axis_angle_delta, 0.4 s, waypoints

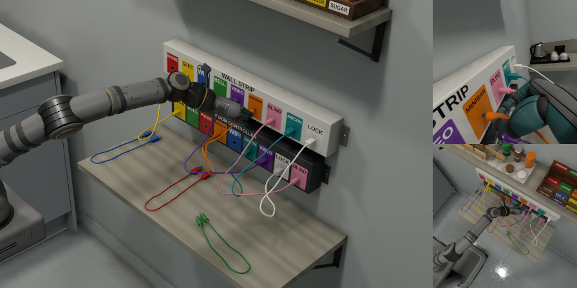R 697 -309 280, 83 -2 -56, -2 -100 0, 2, tips 12 29 104, 13 49 105, 5 38 53. Base. Camera -403 -1266 1139, 60 58 -55, 71 -70 3

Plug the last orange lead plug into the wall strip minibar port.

position: -0.2 0.1 0.1; rotation: -0.55 -0.23 0.80 0.1; gripper: 0.0; thumb: 0.1 1.1 -0.4; index: 0.2 -1.0 -0.4; middle: 0.0 0.0 0.0
base: 0.0 0.0 0.0
